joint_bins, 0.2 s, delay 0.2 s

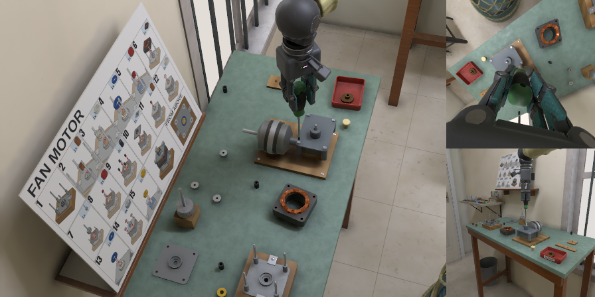R joints 95 38 88 110 -85 -91 119, 682 -71 256, -2 0 -100, 74 67 -2, 31. Torso joints 717. Camera 446 786 1278, 27 -53 -80, -93 -34 -9

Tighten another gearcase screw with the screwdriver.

124 128 130 129 124 127 51 46 133
